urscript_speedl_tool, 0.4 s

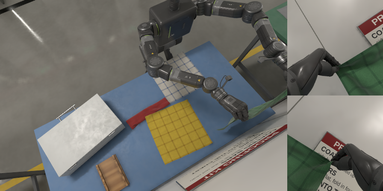R 431 784 193, 51 60 -62, 34 -80 -49, 0, tips 15 44 124, 21 51 126, 5 44 124, -10 43 56, -22 42 51. L 707 785 343, 24 60 -77, -23 80 55, 0, tips 16 -41 124, 26 -47 125, 6 -44 124, -10 -43 56, -22 -42 51. Base. Camera 2019, -6 92 38, 100 6 0

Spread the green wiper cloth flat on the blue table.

speedl(in_tool([-0.017, 0.033, 0.082, -0.08, 0.00, 0.01]), a=5) # right
rq_move(255) # right
set_thumb([0.000, 0.000, 0.000]) # right
set_index([0.000, 0.000, 0.000]) # right
set_middle([0.000, 0.000, 0.000]) # right
set_ring([0.000, 0.000, 0.000]) # right
set_little([0.000, 0.000, 0.000]) # right
speedl(in_tool([-0.014, -0.035, 0.084, 0.07, -0.01, 0.00]), a=5) # left
rq_move(255) # left
set_thumb([0.000, 0.000, 0.000]) # left
set_index([0.000, 0.000, 0.000]) # left
set_middle([0.000, 0.000, 0.000]) # left
set_ring([0.000, 0.000, 0.000]) # left
set_little([0.000, 0.000, 0.000]) # left
set_base([0.000, 0.000, 0.000])
